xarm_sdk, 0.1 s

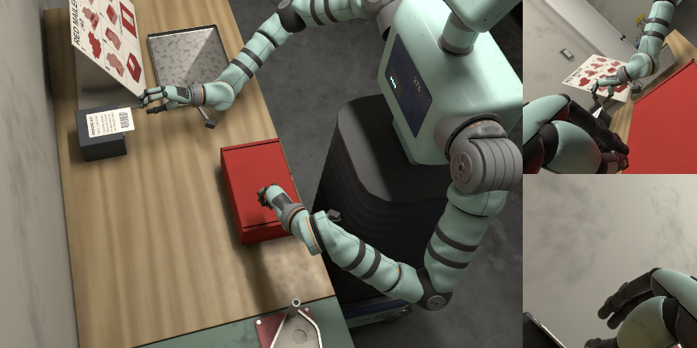R 624 -260 107, 91 3 -41, 41 2 91, 22, tips 12 22 105, 18 57 105, 3 57 105. L 392 89 134, 18 -38 -91, -38 82 -42, 0, tips 12 -34 104, 18 -42 105, 3 -40 105. Base. Camera 612 659 1216, -18 -50 -85, -97 24 6
right.set_servo_cartesian([624.1, -259.5, 106.8, 114.4, 0.3, 92.3])
right.set_gripper_position(229)
right.move_thumb(12.4, 22.2, 104.8)
right.move_index(17.7, 56.6, 105.2)
right.move_middle(3.0, 56.5, 105.1)
left.set_servo_cartesian([391.5, 89.3, 133.8, -155.3, 0.0, -155.0])
left.set_gripper_position(0)
left.move_thumb(12.3, -34.4, 103.9)
left.move_index(18.4, -41.8, 105.3)
left.move_middle(3.2, -40.3, 104.7)
base.move(0.0, 0.0, 0.0)

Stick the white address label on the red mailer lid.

right.set_servo_cartesian([629.7, -259.8, 84.9, 114.7, 0.3, 92.2])
right.set_gripper_position(227)
right.move_thumb(12.4, 22.2, 104.0)
right.move_middle(3.0, 56.7, 105.2)
left.set_servo_cartesian([391.4, 89.3, 133.9, -155.2, 0.0, -155.0])
left.set_gripper_position(6)
left.move_thumb(12.4, -37.2, 103.0)
left.move_index(17.6, -38.6, 103.6)
left.move_middle(3.3, -39.6, 104.3)
